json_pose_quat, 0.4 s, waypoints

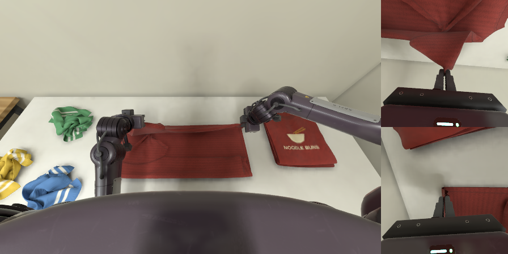R 517 -270 874, 34 0 -94, -94 0 -34, 4. L 492 232 967, 70 -1 -71, 0 100 0, 4. Base. Head 0 58. Camera 123 -1 1482, 53 0 -85, 0 -100 0
{"right": {"position": [0.517, -0.270, 0.874], "rotation": [0.123, -0.696, 0.697, -0.123], "gripper": 0.004}, "left": {"position": [0.492, 0.232, 0.967], "rotation": [0.378, 0.001, 0.926, -0.002], "gripper": 0.004}, "base": [0.000, 0.000, 0.000], "head": [0.000, 1.012]}

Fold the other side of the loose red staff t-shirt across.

{"right": {"position": [0.504, -0.270, 0.863], "rotation": [0.159, -0.688, 0.690, -0.159], "gripper": 0.000}, "left": {"position": [0.461, 0.233, 0.931], "rotation": [0.393, 0.002, 0.919, -0.001], "gripper": 0.006}, "head": [-0.001, 1.012]}
